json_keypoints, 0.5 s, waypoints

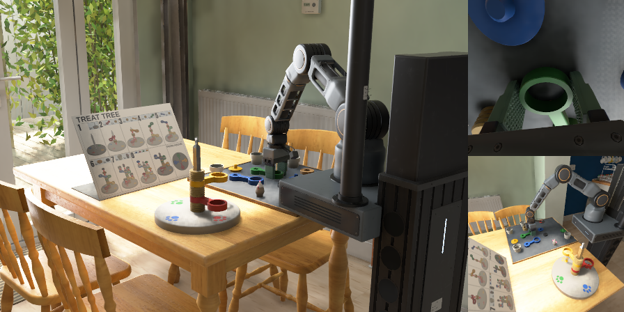R 549 -111 23, 0 0 -100, -16 99 0, 56. Base. Camera -903 1136 592, 78 -57 -25, -59 -81 0
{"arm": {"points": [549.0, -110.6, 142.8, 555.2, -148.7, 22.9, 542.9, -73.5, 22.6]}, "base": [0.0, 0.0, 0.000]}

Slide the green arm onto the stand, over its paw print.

{"arm": {"points": [547.5, -104.5, 172.3, 553.2, -137.5, 52.5, 541.6, -72.5, 52.2]}, "base": [0.1, 0.0, 0.000]}
